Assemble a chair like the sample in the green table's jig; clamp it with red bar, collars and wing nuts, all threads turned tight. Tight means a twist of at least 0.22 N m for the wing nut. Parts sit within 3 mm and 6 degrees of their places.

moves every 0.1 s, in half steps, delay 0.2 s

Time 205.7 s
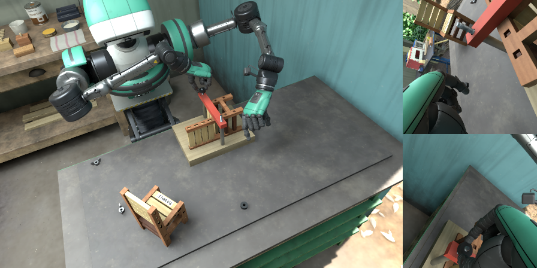C548 R486658456502600501592498539009t515529624i515561626m506546562r490543556l478542551e387626413 L532670412523593471578500563054t515500625i515406626m506456574r490459566l479461559e535624522

R500510500
hold
R500502500
hold
hold
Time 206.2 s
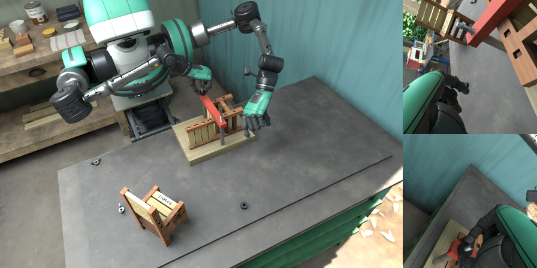C548 R486660456502600501592498539009t515529624i515561626m506546562r490543556l478542551e387628412 L532670412523593471578500563054t515500625i515406626m506456574r490459566l479461559e535624522

hold
R500500500
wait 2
R498500499t501507498i501493498
Rt501500500i500499500
Rt500499500i500501500
Rt500499500i500502500
Rt500498500i500502500
Rt500497500i500502500
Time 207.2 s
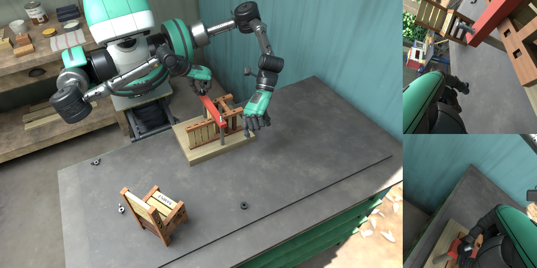C548 R486660456502600501592498539012t516527624i515563626m506546562r490543556l478542551e387628412 L532670412523593471578500563054t515500625i515406626m506456574r490459566l479461559e535624522

Rt499494500i499508500m500499504r500499504l500500502
Rt499496500m500500505l500499503
Rt500499500i500505499m500499504r500498507l501498506
Rm500499506
Rm500500504r500501503l500500503
Rm500500506r500500502l500500502
